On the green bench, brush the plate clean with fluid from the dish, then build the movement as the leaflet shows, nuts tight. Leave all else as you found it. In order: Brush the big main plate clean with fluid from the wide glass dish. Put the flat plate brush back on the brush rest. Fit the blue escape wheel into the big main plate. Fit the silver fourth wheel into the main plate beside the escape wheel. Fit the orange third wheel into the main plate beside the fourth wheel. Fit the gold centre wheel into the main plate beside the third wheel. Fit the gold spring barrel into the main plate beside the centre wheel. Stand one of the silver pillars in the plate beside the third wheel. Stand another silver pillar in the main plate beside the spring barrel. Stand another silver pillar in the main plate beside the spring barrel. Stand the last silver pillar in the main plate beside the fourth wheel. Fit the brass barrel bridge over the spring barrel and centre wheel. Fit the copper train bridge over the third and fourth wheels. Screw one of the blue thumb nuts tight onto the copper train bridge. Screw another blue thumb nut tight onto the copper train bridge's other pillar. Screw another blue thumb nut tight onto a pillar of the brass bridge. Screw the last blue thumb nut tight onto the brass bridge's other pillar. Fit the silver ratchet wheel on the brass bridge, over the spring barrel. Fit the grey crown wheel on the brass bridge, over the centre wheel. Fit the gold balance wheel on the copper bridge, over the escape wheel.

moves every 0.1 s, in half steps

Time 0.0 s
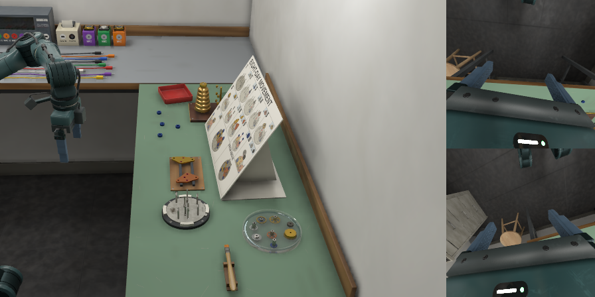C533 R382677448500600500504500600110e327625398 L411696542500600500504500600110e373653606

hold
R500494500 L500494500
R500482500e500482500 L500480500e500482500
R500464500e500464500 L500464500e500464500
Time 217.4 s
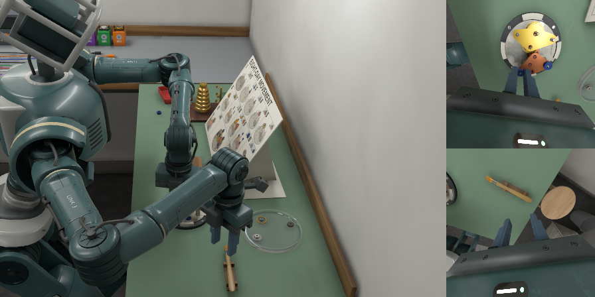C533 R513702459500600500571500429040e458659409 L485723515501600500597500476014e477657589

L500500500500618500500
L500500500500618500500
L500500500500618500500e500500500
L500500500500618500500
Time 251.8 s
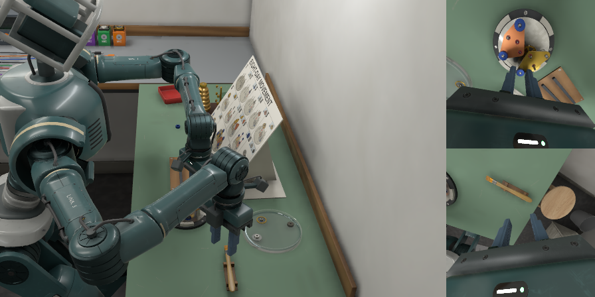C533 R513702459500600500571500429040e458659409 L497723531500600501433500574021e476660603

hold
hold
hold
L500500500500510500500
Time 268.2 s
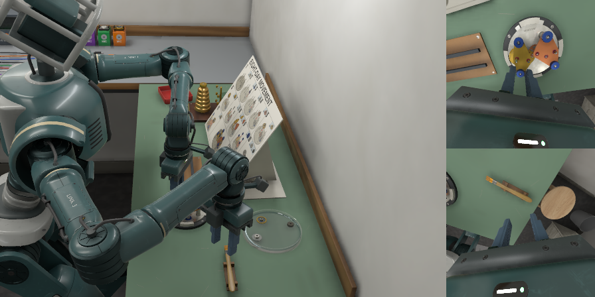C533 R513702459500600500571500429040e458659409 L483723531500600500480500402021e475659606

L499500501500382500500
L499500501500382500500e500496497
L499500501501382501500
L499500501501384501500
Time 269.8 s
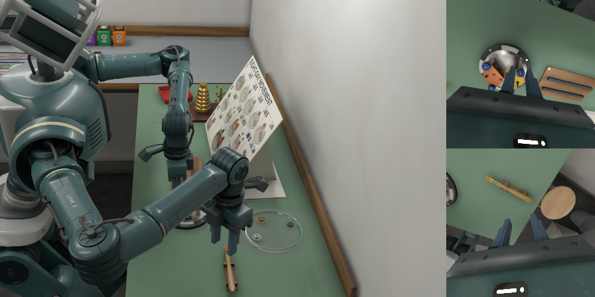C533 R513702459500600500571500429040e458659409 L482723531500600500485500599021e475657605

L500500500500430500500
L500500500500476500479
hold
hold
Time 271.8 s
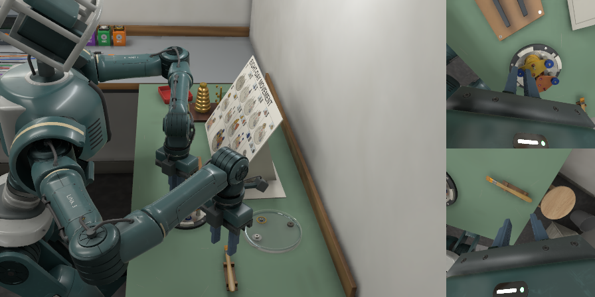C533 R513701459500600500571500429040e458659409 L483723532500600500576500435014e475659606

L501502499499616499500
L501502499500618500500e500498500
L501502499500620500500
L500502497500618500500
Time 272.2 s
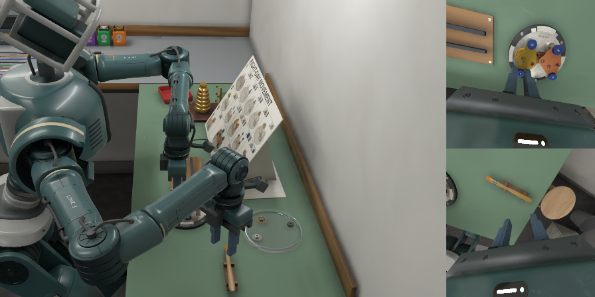C533 R513702459500600500571500429040e458659409 L483723532500600500496500400014e475659606

L500502497499618499500
L500502497497618500500e500502500
L499502499499616501500
L499502499500610500500
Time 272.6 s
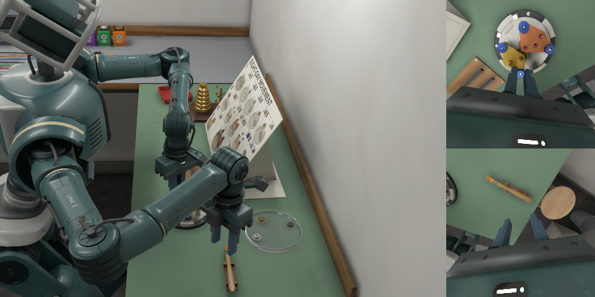C533 R513701459500600500571500429040e458659409 L483723531500600500420500440014e475659605

L500502500500570500500
hold
hold
L500502500500500500500
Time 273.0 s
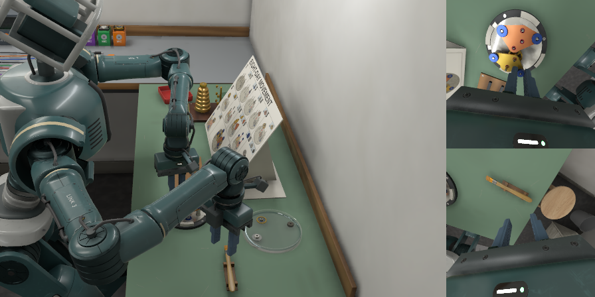C533 R513702459500600500571500429040e458659409 L483723531500600500406500467014e475660605

hold
L500502500500492500510
L500500500500450500507e500494497
L500500500500404500500
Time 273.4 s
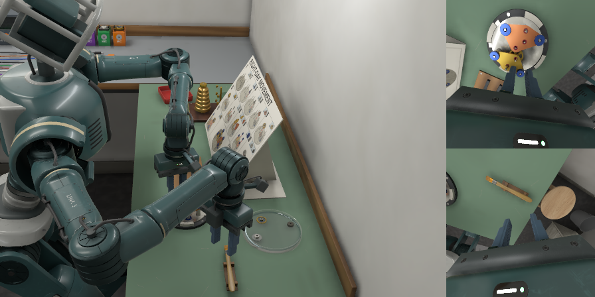C533 R513702459500600500571500429040e458659409 L483723531500600500408500461021e475659605

L501498501500386500500
L501500501500384500500e500496500
L501500501500382500500
L501500501500382500500
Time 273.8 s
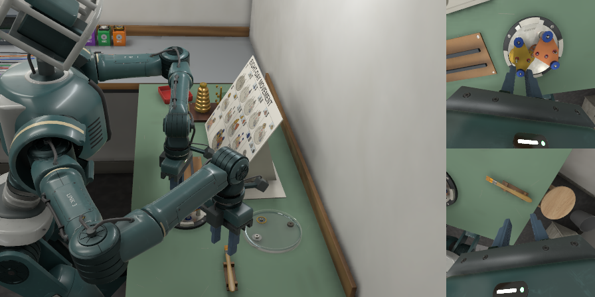C533 R513701459500600500571500429040e458658409 L483723531500600500481500402021e475659606

L499500501500382500500e498498504
Re499506499 L499500501500382500500
L500500500500382500500
L500500500500382500500
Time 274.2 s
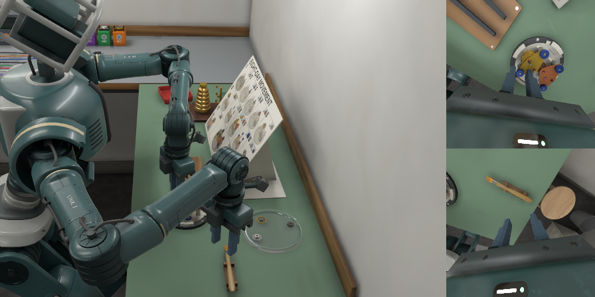C533 R513701459500600500571500429040e458659409 L483723532501600500565499424021e475658606

L499502501501382501500
L499498501501384501500
L497500500500382500500
L499500499500382500500e500494497
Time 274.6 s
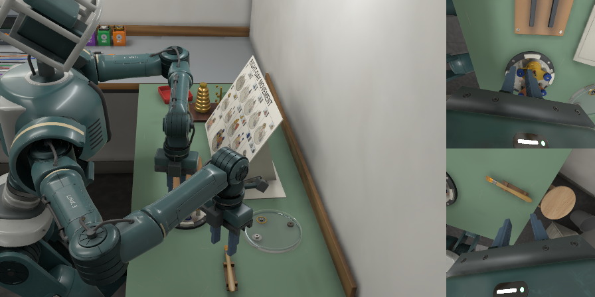C533 R513702459500600500571500429040e458659409 L482723532500600500600500503021e475659606

L500500500500382500500
L500500500500384500500
L497500500500382500500
L499500499500382500500e500494500
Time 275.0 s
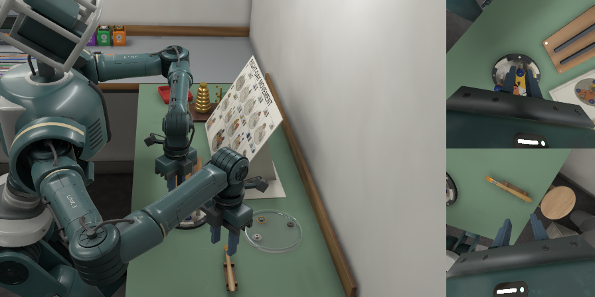C533 R513702459500600500571500429040e458659409 L482723532500600500559500581021e475658606

L499500499500384500500
L499500499500382500500
L499500499500380500500e500498500
L501500499500388500500
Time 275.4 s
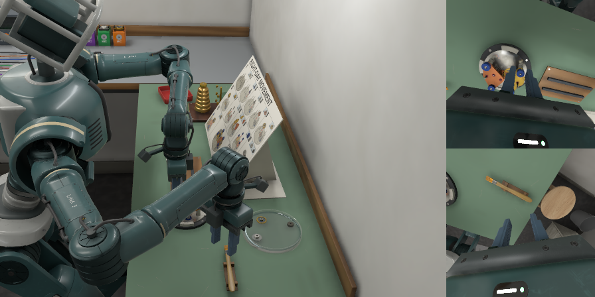C533 R513702459500600500571500429040e458659409 L482723531501600500474500597021e475657605

L501500499500432500500
L500500500499476501479
hold
L500500500500500500500
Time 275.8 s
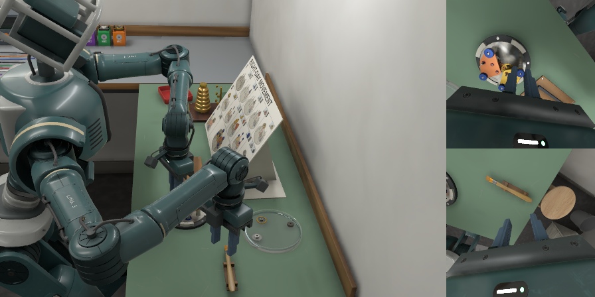C533 R513702459500600500571500429040e458659409 L482723531500600500446500584015e475657606

hold
L500500500500508500500
L500500500500550500500e500496497
L501500501500594500500
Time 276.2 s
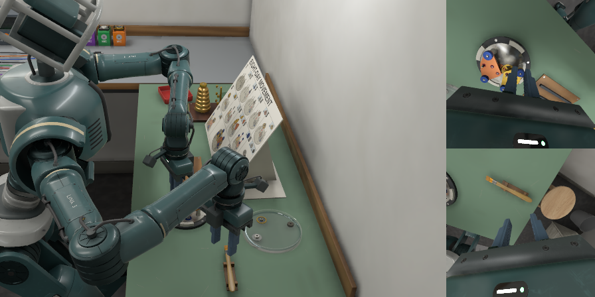C533 R513702459500600500571500429040e458659409 L482723531500600500461500592014e475657605

L501502501500614500500
L501502501499620499500e500502500
L501502501499618499500
L501502501500616500500
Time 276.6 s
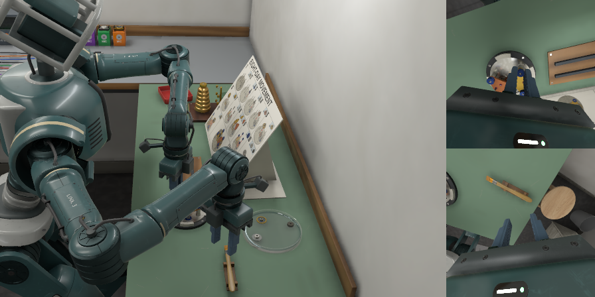C533 R513701459500600500571500429040e458659409 L482723532500600500536500593014e475658606

L501502501500618500500
L501502501500618500500e500498497
L501502501500620500500
L501502501500618500500
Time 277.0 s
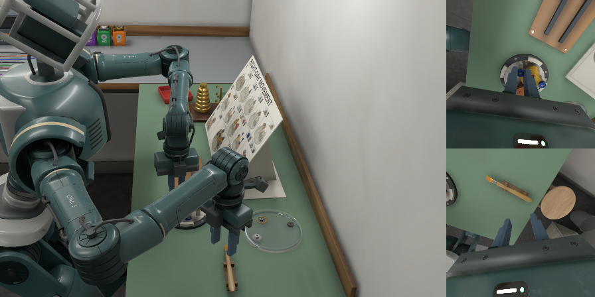C533 R513702459500600500571500429040e458659409 L482723532500600500598500519014e475658606

L503502500499618499500
L503502500499618499500e500498497
L501502499500618500500
L501502499500616500500
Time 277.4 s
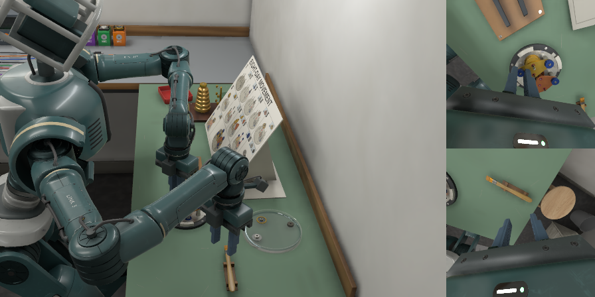C533 R513702459500600500571500429040e458659409 L483723532500600500576500435014e475659606

L501502499499616499500
L501502499499618499500e500498497
L501502499500620500500
L501502499500618500500
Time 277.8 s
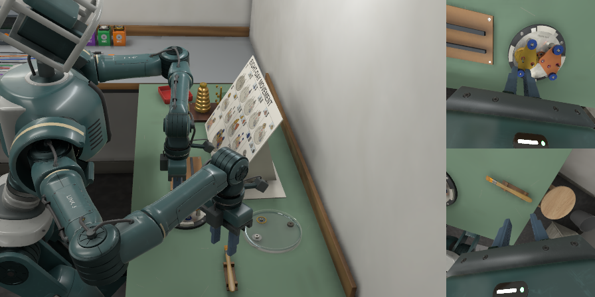C533 R513702459500600500571500429040e459659409 L483723532500600500496500400014e475659606

L501502499499616499500e500500500
L500502497499618499500
L499502499499620499500
L499502499500608500500
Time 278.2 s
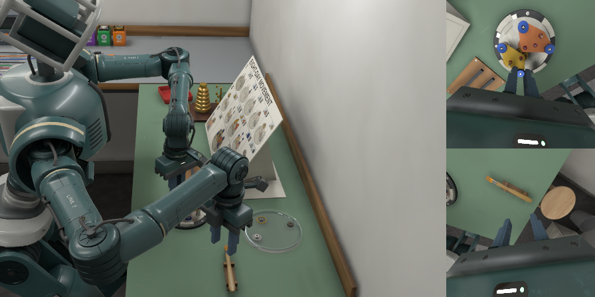C533 R513702459500600500571500429040e458659409 L483723531500600500419500441014e475659605

L500502500500566500500
L500502500500524500500
L500502500500504500500
hold
